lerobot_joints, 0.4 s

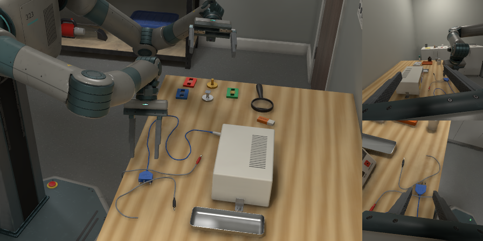R joints 89 20 -107 112 -105 104 -13, 535 -158 874, 13 -48 -87, -96 -27 0, 62. L joints 31 33 -3 101 -75 74 -42, 639 194 1074, 29 -95 -13, -95 -30 8, 128. Torso joints 699. Camera 1013 -1263 1824, -26 78 -57, 95 32 2
{"right_j1.pos": 88.5, "right_j2.pos": 20.3, "right_j3.pos": -106.7, "right_j4.pos": 112.2, "right_j5.pos": -104.5, "right_j6.pos": 104.1, "right_j7.pos": -12.5, "right_grip.pos": 48, "left_j1.pos": 30.8, "left_j2.pos": 32.8, "left_j3.pos": -2.7, "left_j4.pos": 101.5, "left_j5.pos": -74.9, "left_j6.pos": 73.6, "left_j7.pos": -41.8, "left_grip.pos": 100, "t1.pos": 698.9}

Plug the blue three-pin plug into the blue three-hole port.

{"right_j1.pos": 87.3, "right_j2.pos": 20.7, "right_j3.pos": -112.2, "right_j4.pos": 109.8, "right_j5.pos": -108.3, "right_j6.pos": 98.1, "right_j7.pos": -13.3, "right_grip.pos": 48, "left_j1.pos": 30.6, "left_j2.pos": 32.8, "left_j3.pos": -2.7, "left_j4.pos": 101.4, "left_j5.pos": -74.9, "left_j6.pos": 73.6, "left_j7.pos": -42.0, "left_grip.pos": 100, "t1.pos": 700.9}
